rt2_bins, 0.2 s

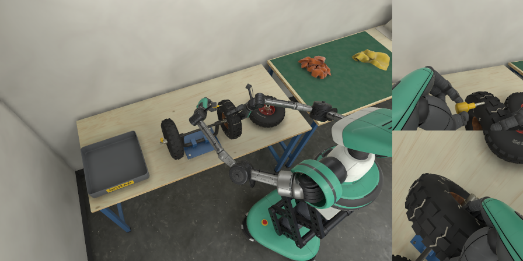R 619 129 245, 37 79 -49, 20 -58 -79, 73, tips 17 6 124, 20 97 125, 3 90 125, -12 97 122, -28 99 105. L 653 234 359, -6 -68 -73, -96 24 -14, 5, tips 15 -32 124, 16 -59 126, 6 -45 63, -10 -43 55, -22 -42 50. Base. Camera -36 782 1462, 47 -29 -84, -55 -83 -2

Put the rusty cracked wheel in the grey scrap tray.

0 128 127 128 128 128 128 100 128 128 128 128 128 128 128 128 128 128 128 128 128 128 128 128 128 128 128 128 128 255 128 127 127 128 127 128 128 128 128 128 128 128 128 128 128 128 128 128
